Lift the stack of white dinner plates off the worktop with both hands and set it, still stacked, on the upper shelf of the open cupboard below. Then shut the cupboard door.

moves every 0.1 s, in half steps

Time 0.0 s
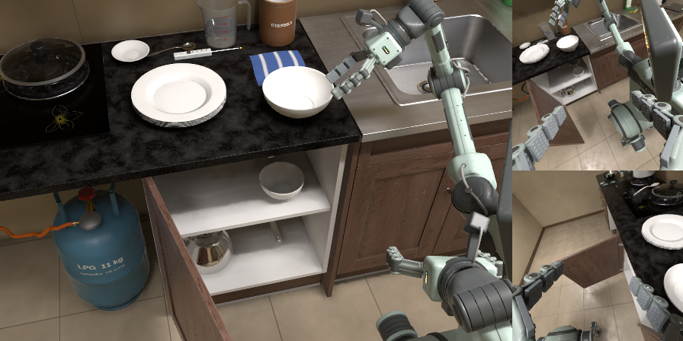C546 R542687492426563477503538593116e623718541 L572683379506565576600497494116e600707287

R500500500500500500497
R507488507501502506500 L494508509
R519468515501504514492 L482520524500500500493
R529450525498506523500 L471532538500498500500
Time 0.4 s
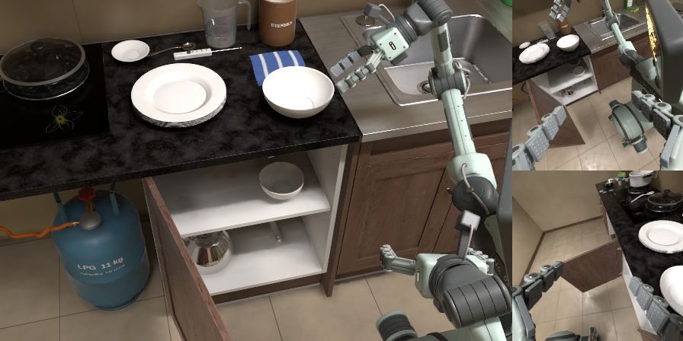C546 R545682494421557479502538593114e624719541 L569685383506565576600497494116e598707288

R537438531498508529487 L461542551502496500487
R539434531494508532500 L455548558504494499500
R536436529489504535495 L453548560504492501481
R530442527484502534500 L455548560507488503500
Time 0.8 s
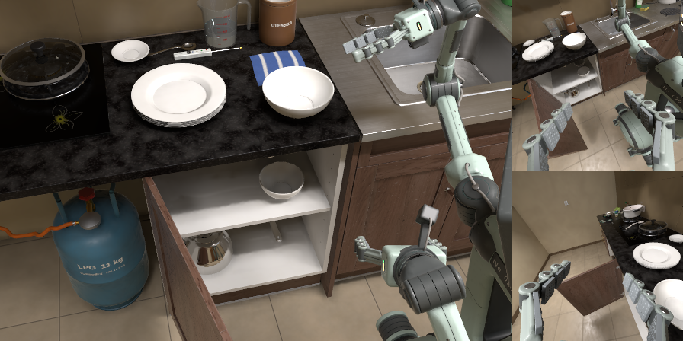C546 R553668501408534479496544590097e621726542 L559696395502563578600498499096e592711292

R526450525482500532494 L453548560511488502493
R522456518482498530500 L454546556513488504500
R515462513481496526500e362524471 L454544556515486503500e487524505
R511468512478496525495e385516468 L455542558517484503493
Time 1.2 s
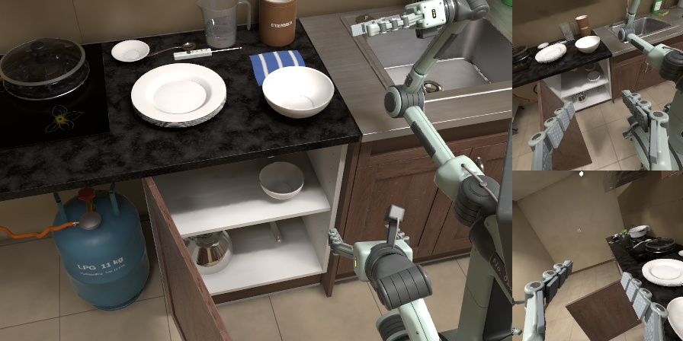C546 R558658505404510473483555582091e598733539 L549706408493555583600499509089e588717294

R509474513474496524500e424522475 L455542558521484502500
R504476511472494522494e451528479 L453544560523484502490e490526502
R502478510469492520500e460530482 L449544563525482501500e482536512
R500484508469492518494e454528475 L450544565529480500490
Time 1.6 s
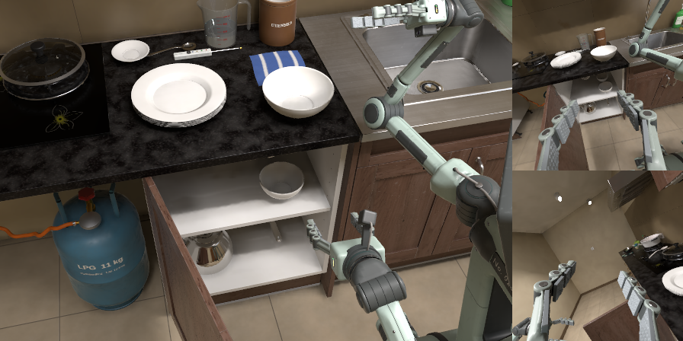C546 R559653508406487469469568567080e585739533 L538716422482541590598497521074e584723296

R495490505469492516500 L448544566530482498500
R490494502468492513493 L449540563532482496490
R486500503465490509500 L449540561533482491500
R480506502466492505493 L451538561535484489489
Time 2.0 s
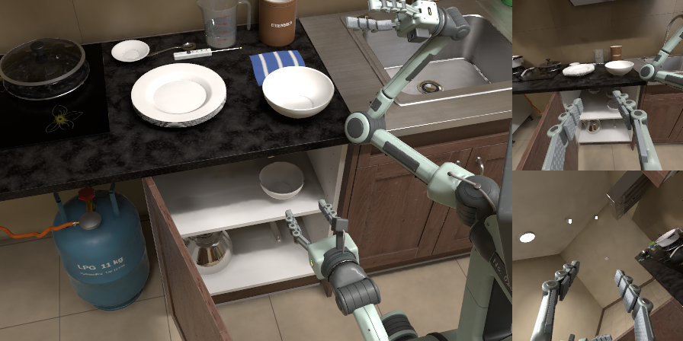C546 R556653509410471468459579545068e573745525 L527725436471520594594487532059e578732302

R473512499467494500500 L450536557534486485500
R469516498469496498493 L454534554531488482490e474526542
R463524497470498494500 L455532552529488480500
R459530498471498489492e486536480 L457530549528490476496e481578557
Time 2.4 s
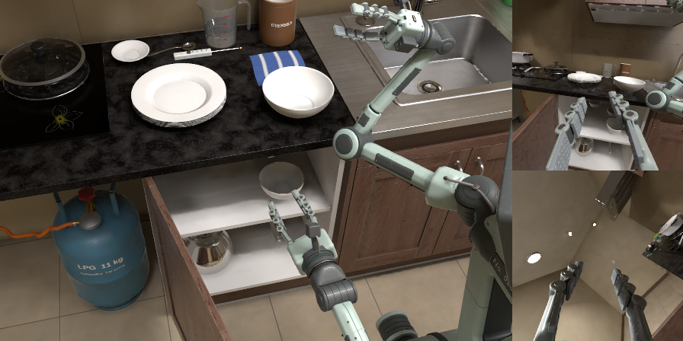C546 R549657508410467473460589524056e565751517 L517732448465503594588467534043e573739312

R455536499474502485500 L460526545525492473500e484608562
R451542498476504482493 L459524541522492469500e490594563
R447548498478508480500e505538493 L462518536520494467500e495568558
R442556504481510477497e521544504 L466518533518496466500e496554554
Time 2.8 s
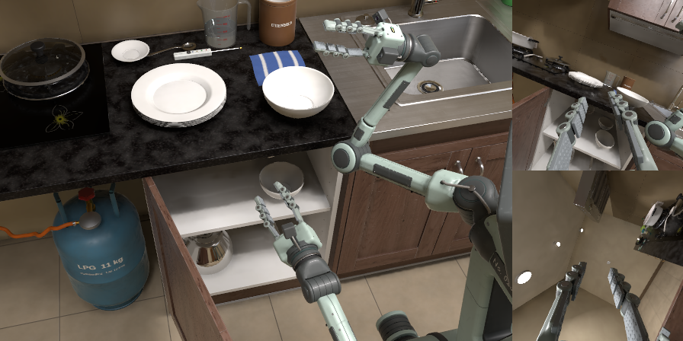C546 R538667508405476482474596509043e564760514 L509737457461496592576442530043e570757325

R438560506483514477500 L469518531515496464500e498540549
R435566509485516475500 L471516530511496465500e497526546
R431574512486518472500 L475514526509498464500e496518542
R430580516489522474500 L478510523507500464500e495508536
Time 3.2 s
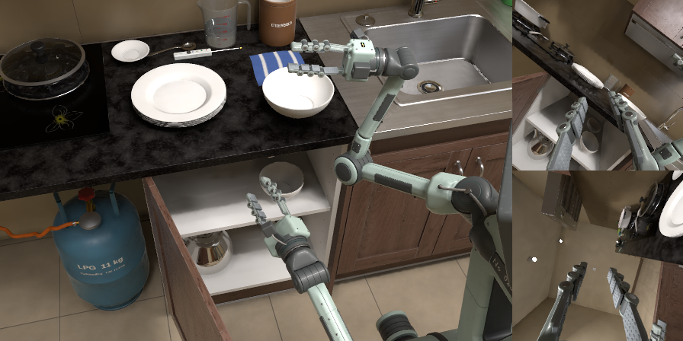C546 R523682510400493497493600500042e567769513 L504740463459499591557421525043e568762335

R430580518491522475500 L480510520505500466500e494500532
R429582522493522477500 L482508520504500469500
R432582526496524478500 L485508517500500469500
R435582529496524480500 L487508515500500471500
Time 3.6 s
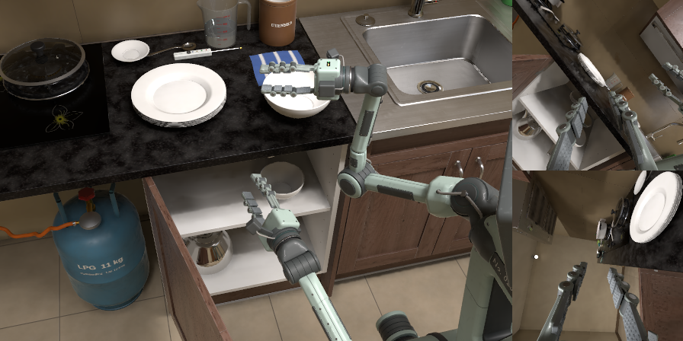C546 R507700515402510514510599495042e570778511 L500742468460507591536410523043e567761341

R437582531497524484500 L488506513501500473500
R437584533497522486500e516542480 L488506511499500474500
R438584535498522488500e514540477 L490504510497500476500
R440582538498522490500e516538478 L492504510498500478500
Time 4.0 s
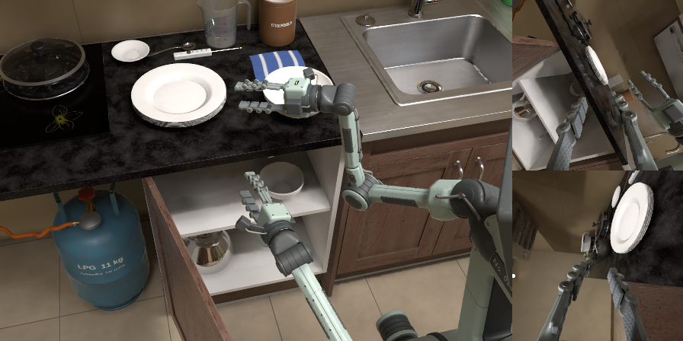C546 R493719522407521530518598490042e574787507 L498743470462515591518404523043e566758345

R443582540498520492500e516536478 L492504510500500478500
R443582540499520494500 L492502510498500478500
R443582542499520496500 L493502507498500480500
R449576539500516500500 L495502507498502482500
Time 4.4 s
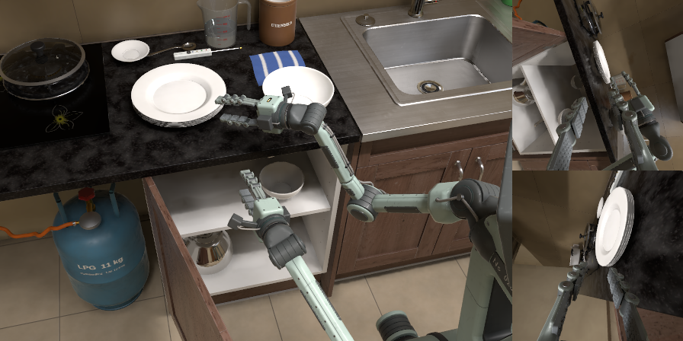C546 R481737531413524544521597486042e577794502 L496744472466521592503403523043e565755349

R460562533500512500500 L495504505497502486500
R472542524500508500500 L496502503498500490500
R488518511
hold
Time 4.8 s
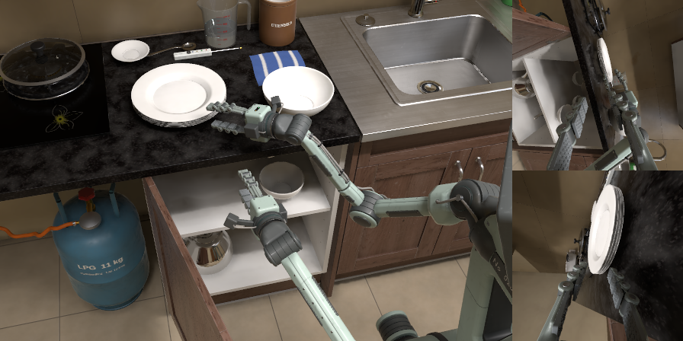C546 R476744535416524548520597486042e579797500 L495744473468524591497403525043e565754352

hold
hold
R495514505
R488528511
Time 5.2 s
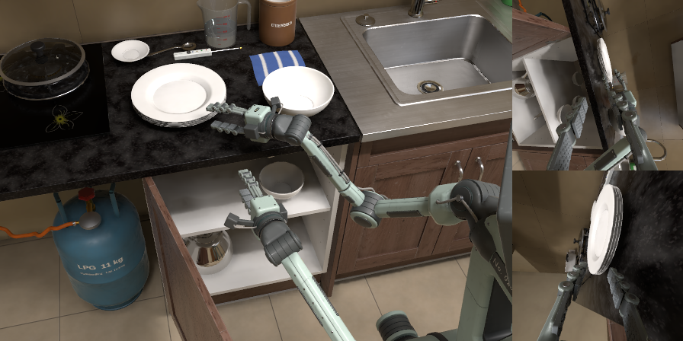C546 R475746536415524548520597485042e579797500 L496744473467524591497403524043e565754352

R482538514e505514487
R478536515e502512487
R471524518e493500495
R467510521e486488503
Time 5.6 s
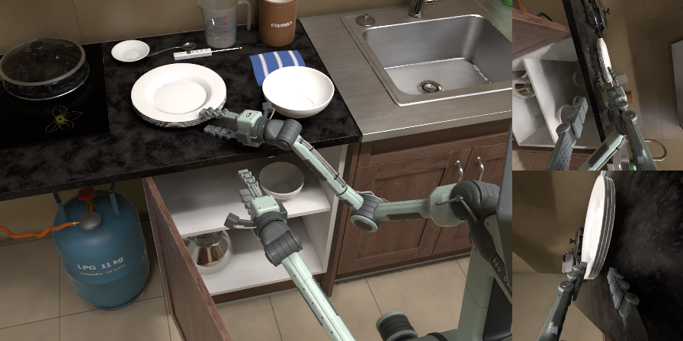C546 R469752540415524548520597486042e580799498 L495744473467524591497403525043e565754352

R473502516e486486503
R478502513e488490502
R480502512e490490502
R482502510e490490502
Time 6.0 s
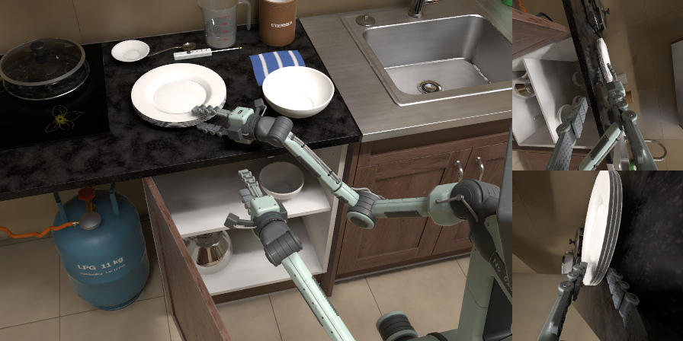C546 R464752542415524548520597485042e577796499 L495744473467524591497403524043e565754352

R482500510e490490502
R484502509e490492502
R484502511e490492502
R484500511e492490502
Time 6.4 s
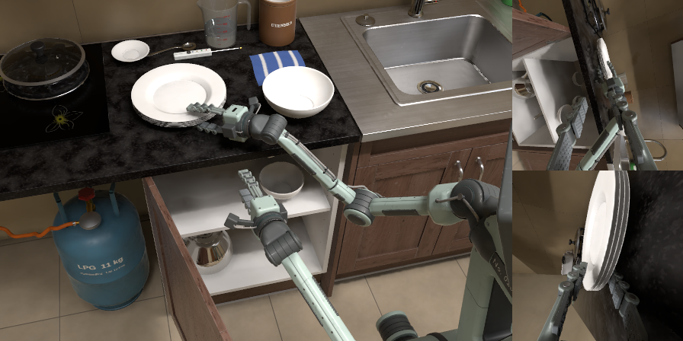C546 R461753545415524548520597485042e574794499 L496744472467524591497403524043e565754352

R489502506e494494501
Re498498500
hold
R498500500500502500460
